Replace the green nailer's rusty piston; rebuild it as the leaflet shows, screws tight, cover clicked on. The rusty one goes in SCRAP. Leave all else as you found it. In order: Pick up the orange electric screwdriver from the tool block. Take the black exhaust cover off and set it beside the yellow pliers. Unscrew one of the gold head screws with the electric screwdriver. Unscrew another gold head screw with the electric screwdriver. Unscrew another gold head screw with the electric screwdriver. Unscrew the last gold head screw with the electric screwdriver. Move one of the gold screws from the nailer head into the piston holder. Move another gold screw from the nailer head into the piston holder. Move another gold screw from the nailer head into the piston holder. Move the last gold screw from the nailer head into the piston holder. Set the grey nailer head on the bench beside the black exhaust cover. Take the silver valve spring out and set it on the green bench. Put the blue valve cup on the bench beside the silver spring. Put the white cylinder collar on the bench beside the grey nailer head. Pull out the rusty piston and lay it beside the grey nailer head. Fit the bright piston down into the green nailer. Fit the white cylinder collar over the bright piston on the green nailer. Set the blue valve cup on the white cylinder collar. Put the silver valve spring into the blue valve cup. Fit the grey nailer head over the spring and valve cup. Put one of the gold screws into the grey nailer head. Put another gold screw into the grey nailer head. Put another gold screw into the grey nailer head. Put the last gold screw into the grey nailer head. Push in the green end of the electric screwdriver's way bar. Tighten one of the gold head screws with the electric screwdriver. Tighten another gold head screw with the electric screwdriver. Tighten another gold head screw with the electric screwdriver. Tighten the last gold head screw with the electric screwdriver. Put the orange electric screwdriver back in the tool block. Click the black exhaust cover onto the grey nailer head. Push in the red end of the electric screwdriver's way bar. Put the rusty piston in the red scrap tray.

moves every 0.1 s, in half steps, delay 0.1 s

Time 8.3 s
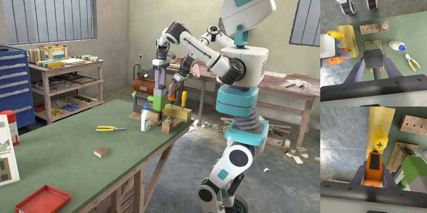C520 R526635669464591522449501414042e592532701 L507612637500600500448500415058e522525566

R500440498 L500462500
R500420500 L499466496
R500412500e532458498 L487460481500498500500e506482482
R499412496e530460495 L472460462e502482467
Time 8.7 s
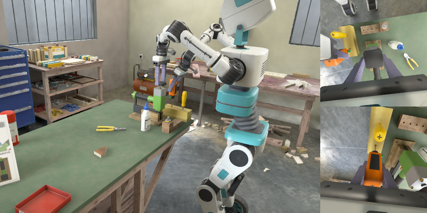C520 R526623669464591522449500414042e597527702 L507606637500600500448500415058e523522565

R492406485e522464488 L452480440500496500500e491494451
R485400475500496500500e513464480 L439506425500494498500e477516436
R478402462500494500500e503466472 L438528421500494500500e470534431
R474406453500492500500e495472464 L441546422498494500500e469546436
